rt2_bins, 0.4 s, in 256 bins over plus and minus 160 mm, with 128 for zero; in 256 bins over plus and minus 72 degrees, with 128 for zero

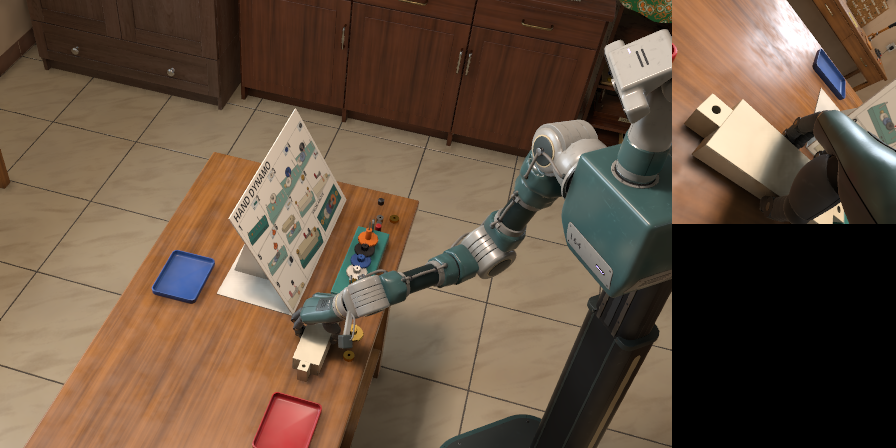R 510 -266 29, -10 -13 -99, 77 -63 1, 55, tips 15 10 125, 23 80 125, 6 80 125, -10 40 61, -21 40 55. Base. Camera 983 747 1481, -31 -64 -70, -92 39 6

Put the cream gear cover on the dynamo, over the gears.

0 110 109 177 128 128 128 148 128 128 128 129 127 128 128 128 128 128 128 126 128 128 126 128 128 128
